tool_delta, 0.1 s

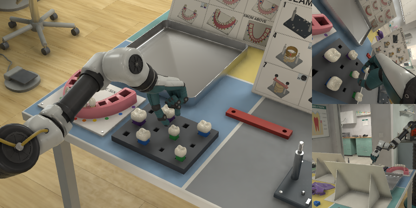R 20 798 1001, 27 94 -20, 59 0 81, 20, tips 15 23 124, 15 71 126, 7 44 74, -10 40 66, -22 39 60. Base. Camera 884, -1 60 80, 100 2 0

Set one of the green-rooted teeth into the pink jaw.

R497501509499500500499t500500500i500500500m500500500r500500500l500500500 B500500500
